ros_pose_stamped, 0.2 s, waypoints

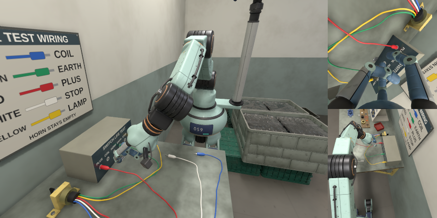R 600 -222 876, 0 -61 -79, -1 -79 61, 29, tips 0 28 102, 17 10 147, -17 10 147. Base. Camera 959 5 1204, -89 -24 -38, -26 97 -2
pose: {position: {x: 0.5998, y: -0.2219, z: 0.8758}, orientation: {x: 0.946, y: -0.006, z: 0.003, w: 0.325}}
gripper: {position: 0.0286}
thumb: {thumb_x: 0.0000, thumb_y: 0.0285, thumb_z: 0.1017}
index: {index_x: 0.0168, index_y: 0.0095, index_z: 0.1466}
middle: {middle_x: -0.0165, middle_y: 0.0097, middle_z: 0.1467}
base: {forward: 0.0000, left: 0.0000, turn_left: 0.000}

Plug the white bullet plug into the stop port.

pose: {position: {x: 0.5402, y: -0.1600, z: 0.8808}, orientation: {x: 0.946, y: -0.007, z: 0.002, w: 0.324}}
gripper: {position: 0.0283}
thumb: {thumb_x: 0.0000, thumb_y: 0.0284, thumb_z: 0.1027}
index: {index_x: 0.0168, index_y: 0.0102, index_z: 0.1466}
middle: {middle_x: -0.0173, middle_y: 0.0102, middle_z: 0.1461}
